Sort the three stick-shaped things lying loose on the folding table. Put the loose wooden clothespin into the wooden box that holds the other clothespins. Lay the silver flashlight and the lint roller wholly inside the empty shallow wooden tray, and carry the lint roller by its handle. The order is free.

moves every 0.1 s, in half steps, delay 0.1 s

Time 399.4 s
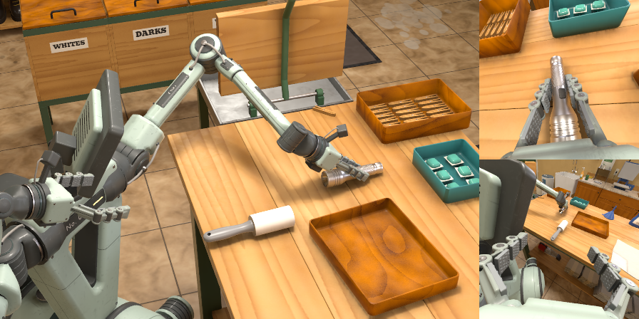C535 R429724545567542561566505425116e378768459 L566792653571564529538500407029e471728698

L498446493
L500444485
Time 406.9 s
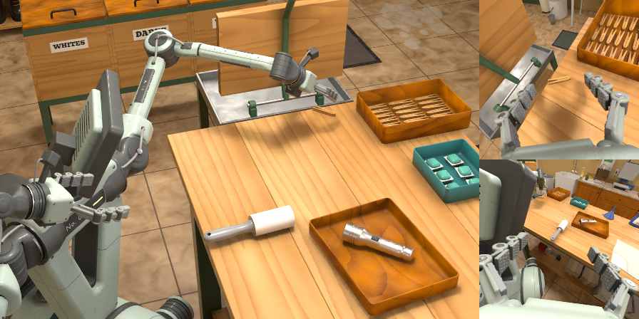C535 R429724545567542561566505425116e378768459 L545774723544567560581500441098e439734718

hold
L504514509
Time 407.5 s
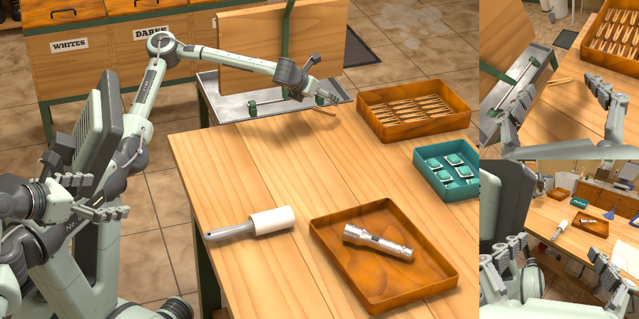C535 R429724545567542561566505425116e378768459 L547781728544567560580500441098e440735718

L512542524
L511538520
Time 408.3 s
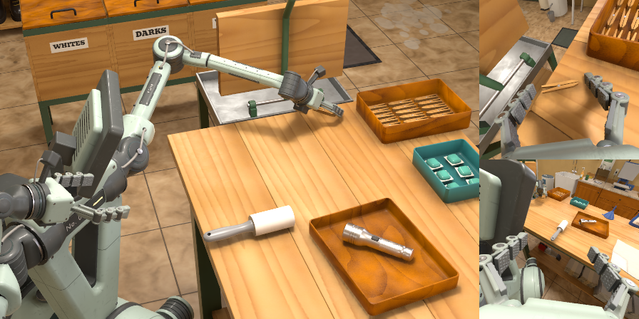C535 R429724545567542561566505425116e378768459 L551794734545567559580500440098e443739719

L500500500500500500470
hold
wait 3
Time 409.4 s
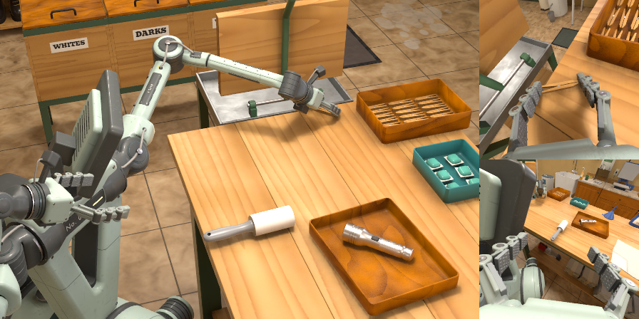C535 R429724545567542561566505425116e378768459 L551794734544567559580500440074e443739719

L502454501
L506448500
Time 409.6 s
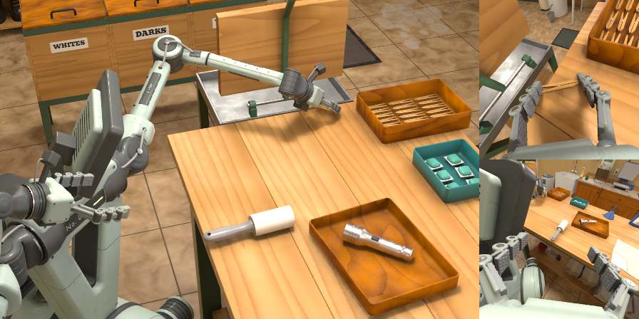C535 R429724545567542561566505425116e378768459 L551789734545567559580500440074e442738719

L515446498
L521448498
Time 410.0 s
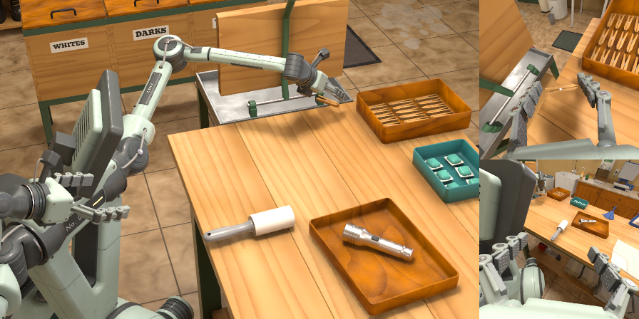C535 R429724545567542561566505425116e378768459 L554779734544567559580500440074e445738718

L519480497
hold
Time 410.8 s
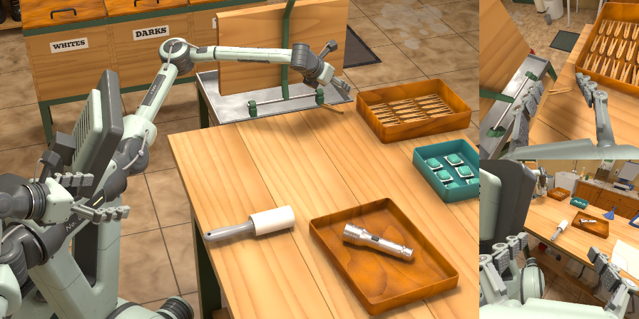C535 R429724545567542561566505425116e378768459 L558774733546569556577502436068e448740718

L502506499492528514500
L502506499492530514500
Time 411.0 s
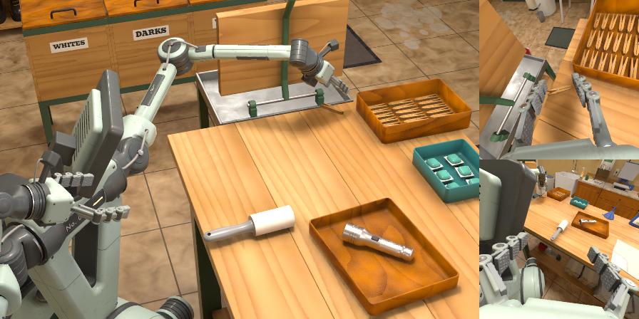C535 R429724545567542561566505425116e378768459 L559775733547573550570504429048e447740718

L502508499494532515500
L501508498493532517500
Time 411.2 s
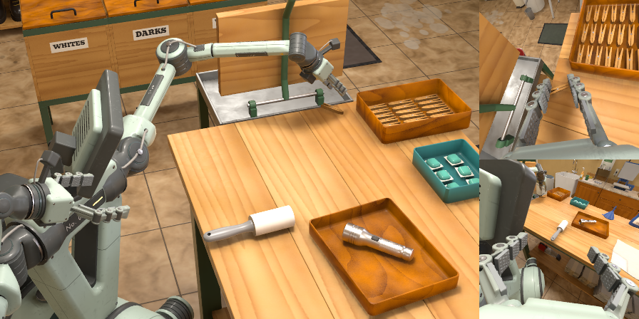C535 R429724545567542561566505425116e378768459 L559776733548577543561506421036e446741719

L501506498493532517500
L502506499496532515500
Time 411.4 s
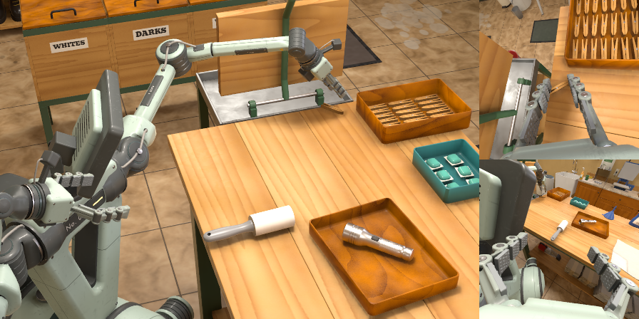C535 R429724545567542561566505425116e378768459 L559777733548581535551507414036e446742719

L502508499498532516500
L501508498497532518500
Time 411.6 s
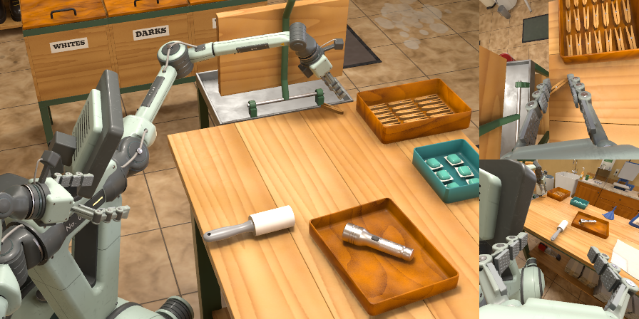C535 R429724545567542561566505425116e378768459 L559777732546584528539508408036e447743719

L501506498497532518500
L500506500498532516500
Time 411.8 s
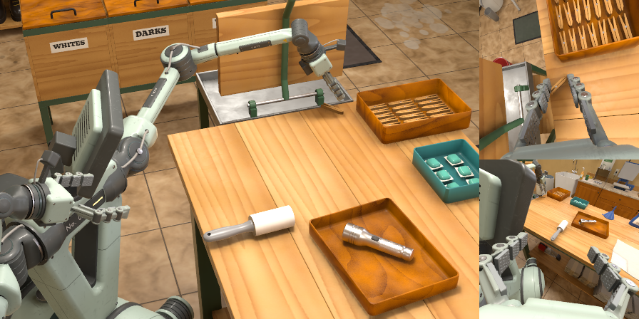C535 R429724545567542561566505425116e378768459 L559778732544587521527510404036e450745719

L500508500498532516500
L502506499500532516500
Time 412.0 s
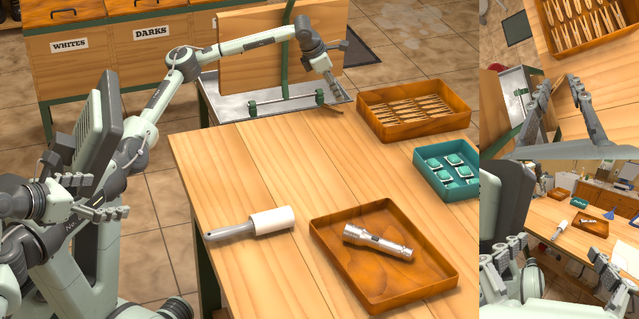C535 R429724545567542561566505425116e378768459 L559779732540590515514510402036e453747718

L502506499500532516500
L500506500500532516500
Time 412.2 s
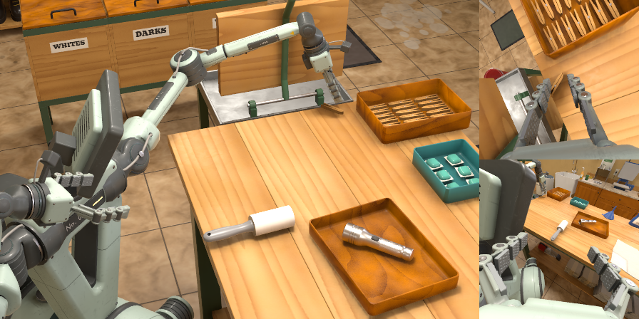C535 R429724545567542561566505425116e378768459 L559779732536593510501510400036e457748717

L499506502500532516500
L500504500502530515500
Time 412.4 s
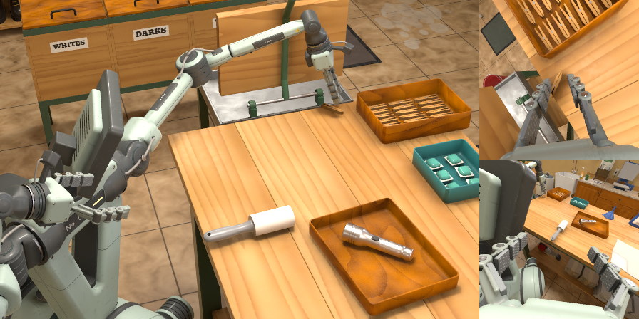C535 R429724545567542561566505425116e378768459 L559780732531595505488509401036e461747715

L501506498503528513500
L502504501501528513500
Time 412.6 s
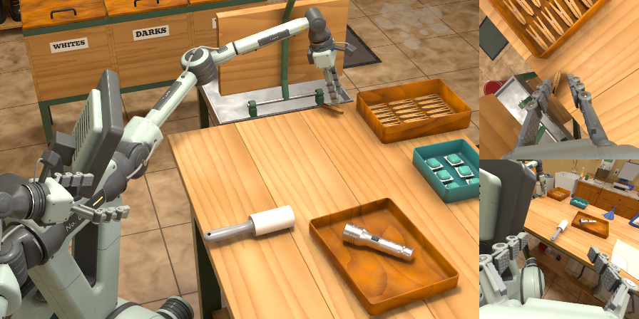C535 R429724545567542561566505425116e378768459 L559781732525597502476508403036e464744712

L502504501501524513500
L500504500502520509500
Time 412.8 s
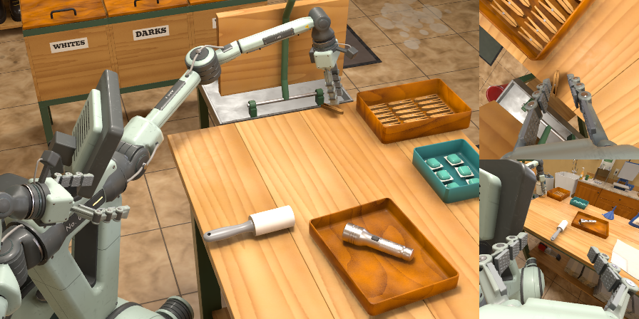C535 R429724545567542561566505425116e378768459 L559781732520598500465507406036e468742708

L500502500502518507500
L500502500502514507500
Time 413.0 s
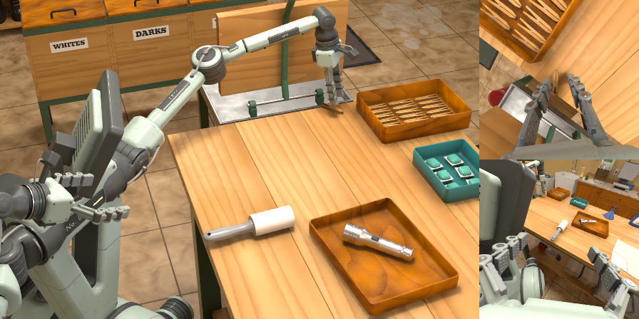C535 R429724545567542561566505425116e378768459 L559782732516599499458506410036e471740705

L502502501501508504500
L500500500
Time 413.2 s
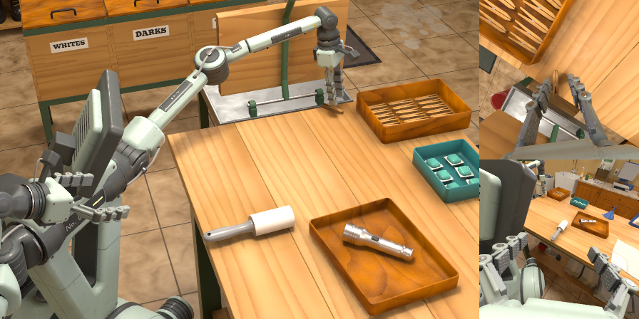C535 R429724545567542561566505425116e378768459 L559782732514599499452506412036e473739703

hold
hold
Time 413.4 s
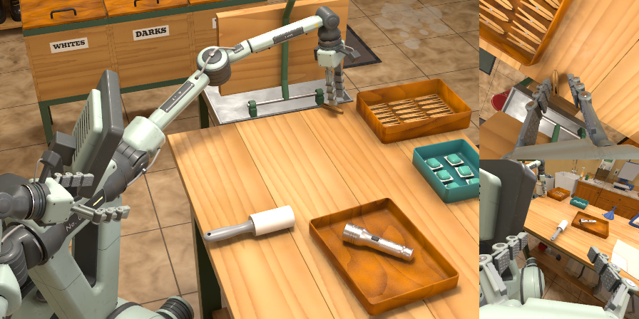C535 R429724545567542561566505425116e378768459 L560782732513599498451505413036e474739702

L501516511
L500532521500498500500
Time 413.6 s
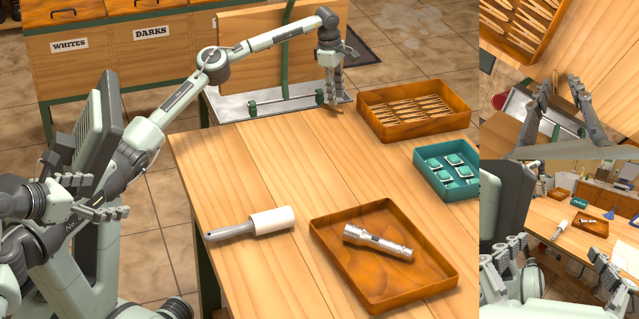C535 R429724545567542561566505425116e378768459 L560782732513599499451505413036e474740702

L500540521
L500538515
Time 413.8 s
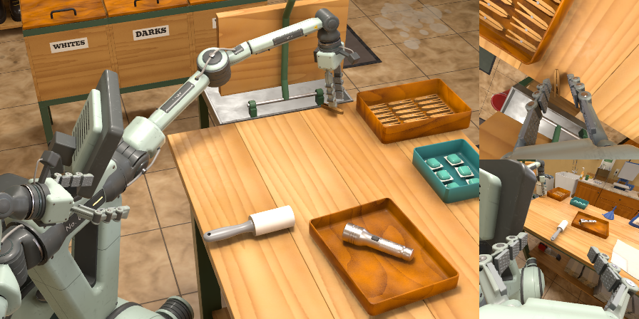C535 R429724545567542561566505425116e378768459 L560787735513599498452505412036e474742703

L500532508
L499526502
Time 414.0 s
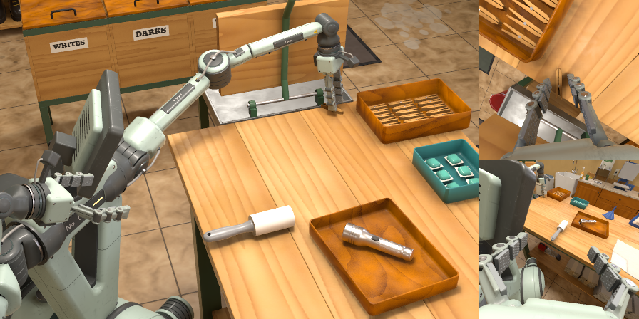C535 R429724545567542561566505425116e378768459 L560790736513599499452505412036e474743704

L500512500
L500504500
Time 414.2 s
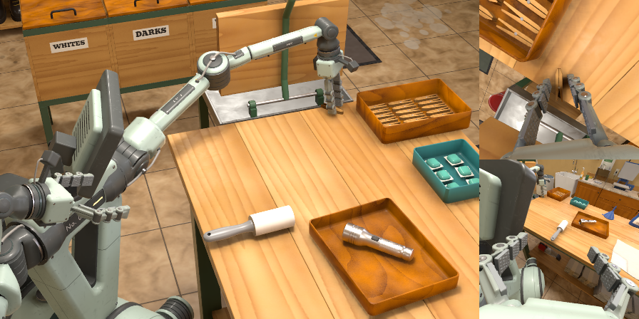C535 R429724545567542561566505425116e378768459 L560793736513599499452505412036e474744705

hold
L500500500500498500464
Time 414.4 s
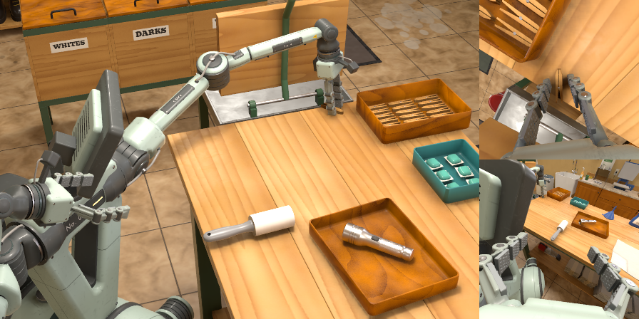C535 R429724545567542561566505425116e378768459 L560793736513599499452505412036e473744705

hold
L500500500500500500500
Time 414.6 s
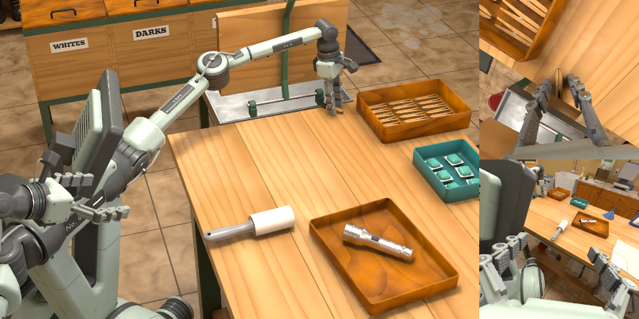C535 R429724545567542561566505425116e378768459 L560793736513599499453505412036e473744705

hold
hold
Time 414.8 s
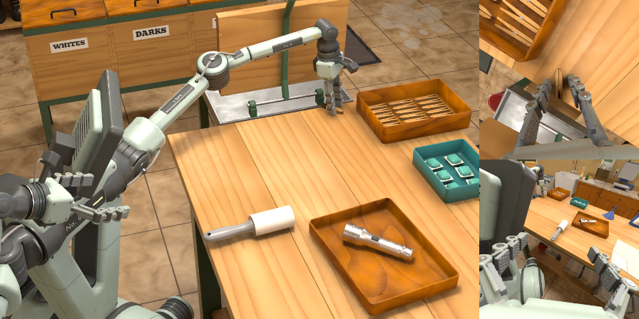C535 R429724545567542561566505425116e378768459 L560793736513599499453505412035e473744705

hold
hold
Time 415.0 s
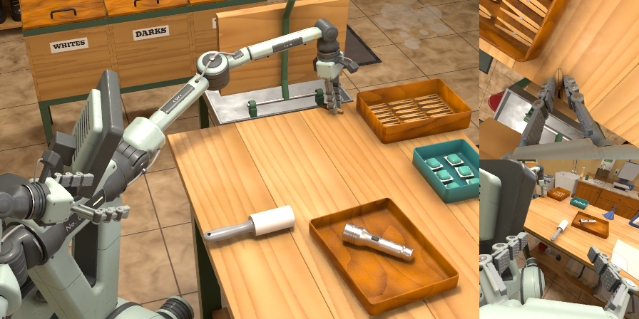C535 R429724545567542561566505425116e378768459 L560793736513599499453505412014e473744705

L500502500
hold
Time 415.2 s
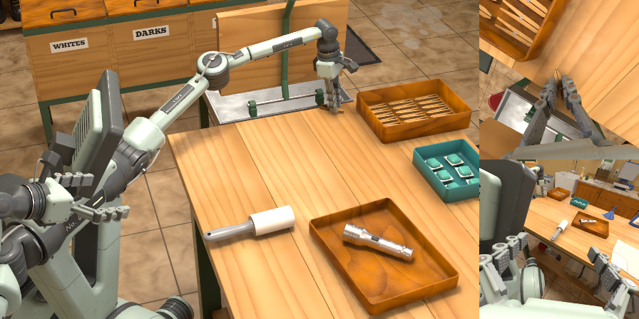C535 R429724545567542561566505425116e378768459 L560793736513599499453505412013e473744705

hold
L501494496
L501480490
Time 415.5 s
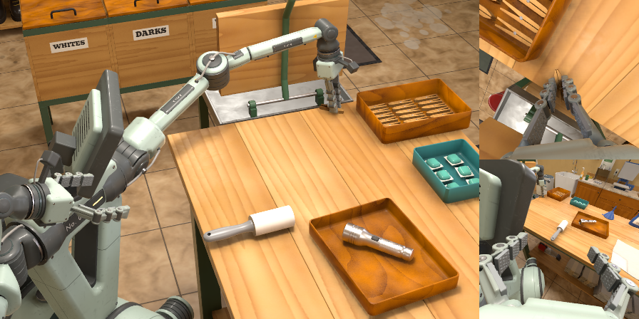C535 R429724545567542561566505425116e378768459 L560793736513599499453505412013e473744705

L502466484501498498500
L505458481499496496500
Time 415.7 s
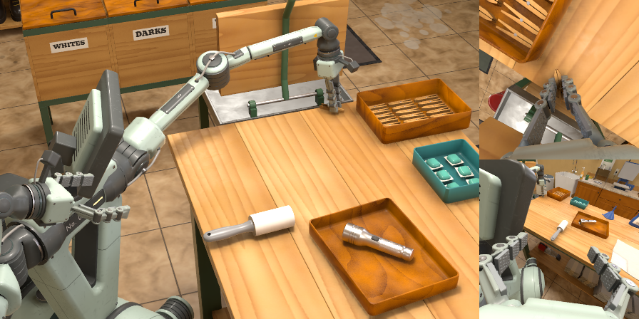C535 R429724545567542561566505425116e378768459 L560791735513599499453505412013e473744705

L509454476498492491500
L513452470497488487500
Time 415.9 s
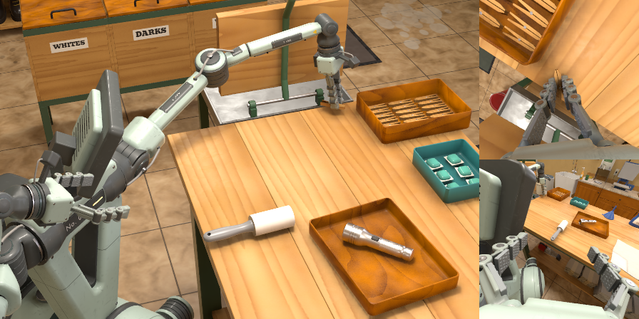C535 R429724545567542561566505425116e378768459 L560787733515599499454506411013e473742704

L514454471496486486500
L516460471496486486500
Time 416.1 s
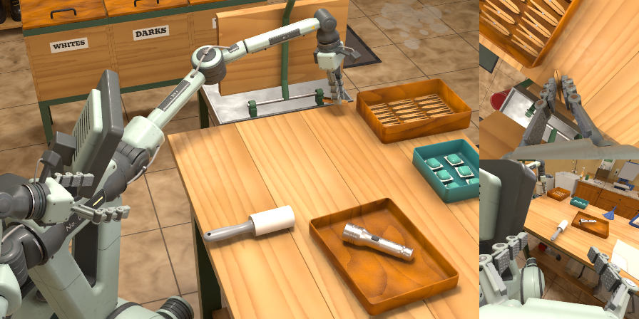C535 R429724545567542561566505425116e378768459 L561781730520598499459507409013e470740706

L512472479496490491500e488502507
L505486491499496496500
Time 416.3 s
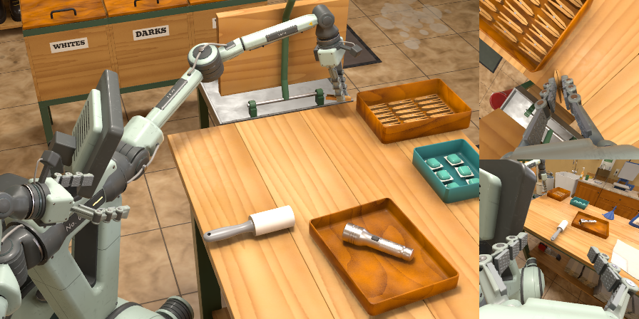C535 R429724545567542561566505425116e378768459 L563776726526597499465508407013e468739707

hold
L500502500
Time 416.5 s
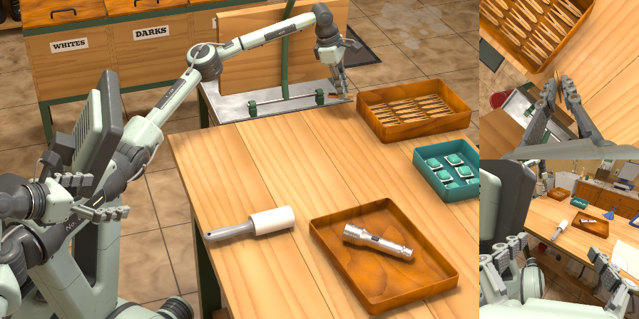C535 R429724545567542561566505425116e378768459 L564775725527596499466508406013e468739707

hold
L509498496499496498500
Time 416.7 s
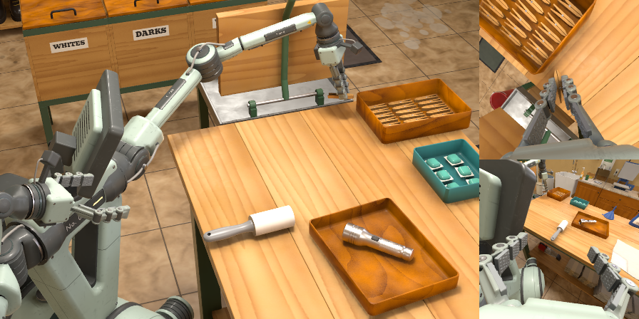C535 R429724545567542561566505425116e378768459 L564775725527596499466508406013e468739707

L530492490498492491500
L550486483496486486500
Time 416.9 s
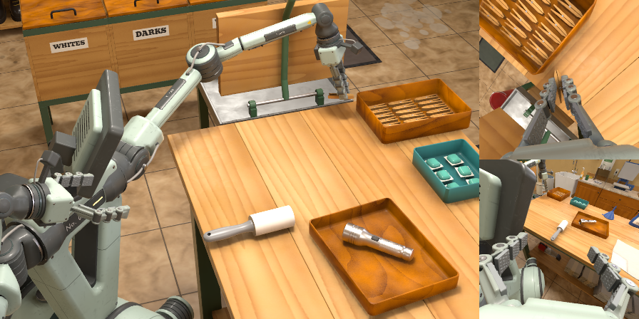C535 R429724545567542561566505425116e378768459 L564775725527596498467508406013e468739707

L564484479495482482500
L576480474494480477500
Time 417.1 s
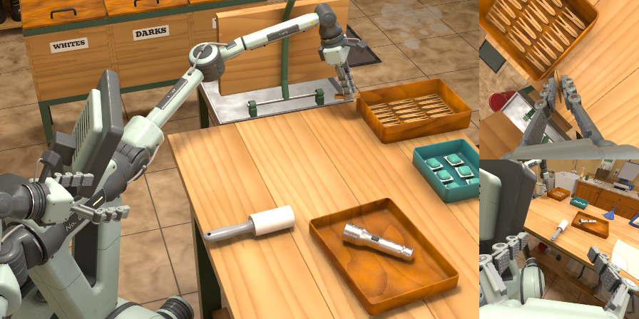C535 R429724545567542561566505425116e378768459 L570773723532595498472508404013e470738705

L585476472492478475500
L583478471491478473500
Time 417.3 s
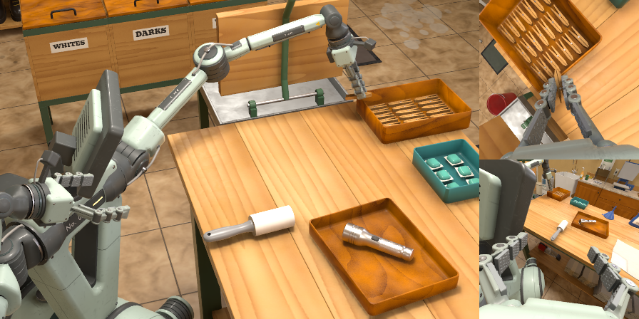C535 R429724545567542561566505425116e378768459 L578772720539592499480507402013e474736701

L576488474491478473500
L564498479490480476500
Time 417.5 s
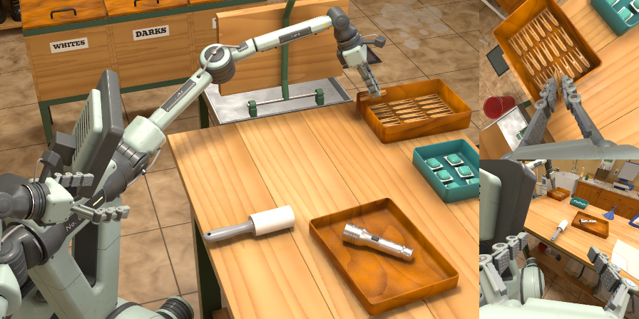C535 R429724545567542561566505425116e378768459 L587769717547588499489505401013e477735697

L555510482493484481500
L544528485496490486500
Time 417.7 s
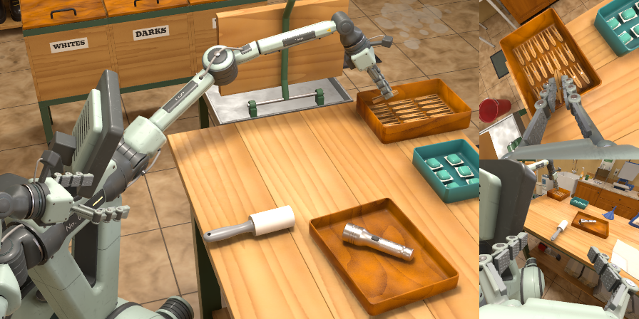C535 R429724545567542561566505425116e378768459 L594769714554584500497502400013e479736695

L532544490
L520552495
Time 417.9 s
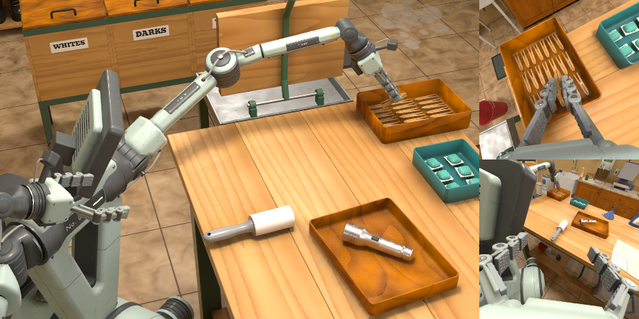C535 R429724545567542561566505425116e378768459 L599772712558581501501500400013e481737694

L509548498
L502538501
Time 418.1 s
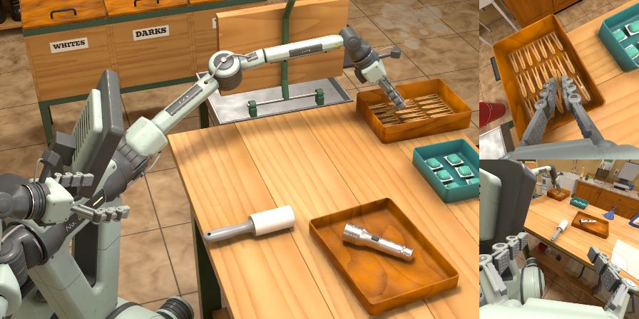C535 R429724545567542561566505425116e378768459 L601778711559581501501500400013e482739694

L500530500
L498520499500500500517
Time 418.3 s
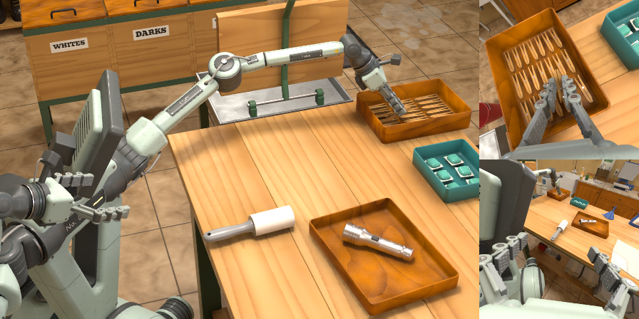C535 R429724545567542561566505425116e378768459 L601782711559580501501500400013e482741695

hold
L500500500
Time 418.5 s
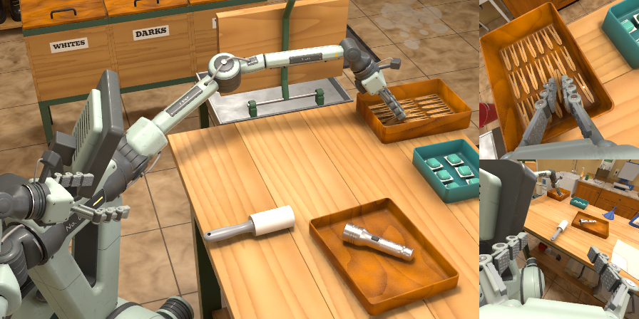C535 R429724545567542561566505425116e378768459 L601785711559580501501500400013e481741696

hold
hold
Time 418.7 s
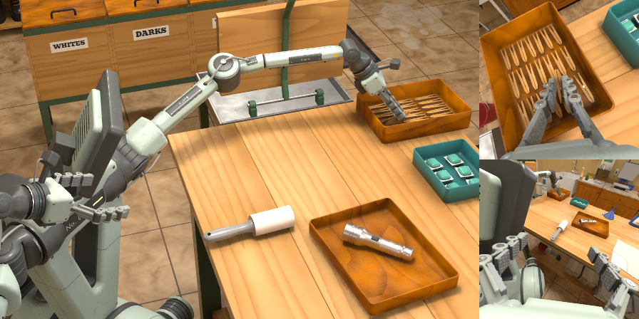C535 R429724545567542561566505425116e378768459 L601785711559580501501500400020e481741696

hold
hold
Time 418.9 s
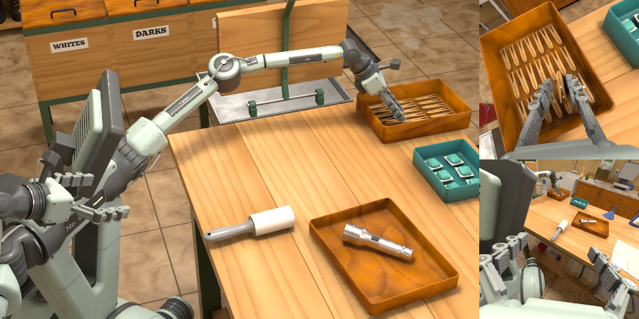C535 R429724545567542561566505425116e378768459 L601785711559580501501500400030e481741696

hold
R519512507498502501460 L496484501
R537526515498506501460 L492466500
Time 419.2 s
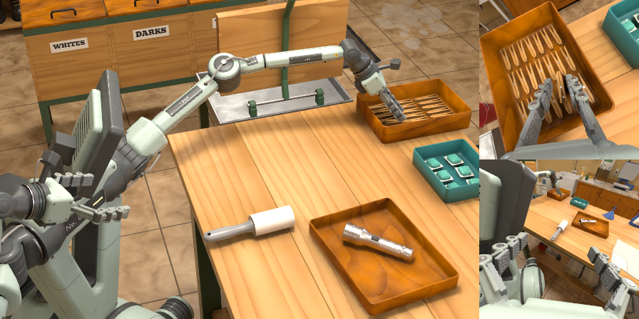C535 R429724545567542561566505425116e378768459 L601785711559580501501500400030e481741696

R553538519498508501460 L488452499
R564544522495510503500 L482444499500500500540
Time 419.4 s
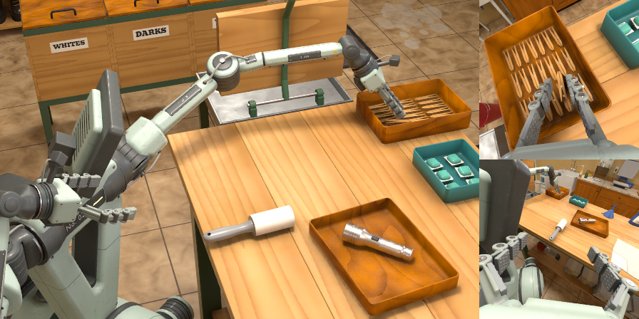C535 R433727547568543559564504423116e380768459 L600781711560580501501500400030e480740696

R573552527495510503460 L474436495500500500540e482482512
R581556529495512503460 L469430493499500502540
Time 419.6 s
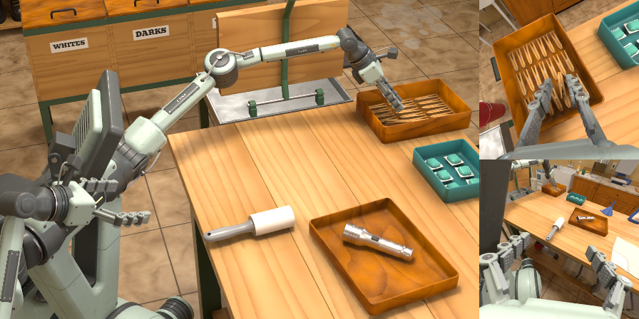C535 R441732549569545556561504421105e383768460 L598775711560580501501500400030e479738697

R585558530495514505465 L465430490499500502540
R585558530495514505500 L462436487500500500540
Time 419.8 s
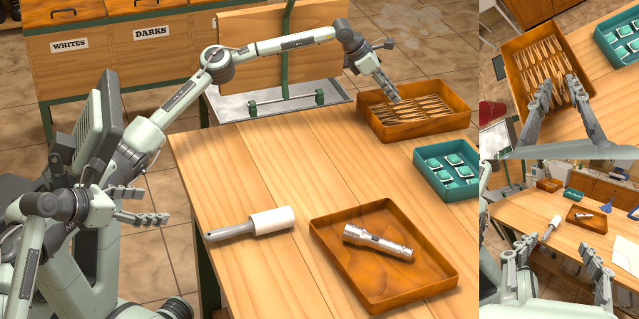C535 R450738552571547552558503419077e388768461 L595767711560580501501500400034e476736698

R584560532495512503500 L462448487500500500540
R584560532495512503500 L463458485499500502540
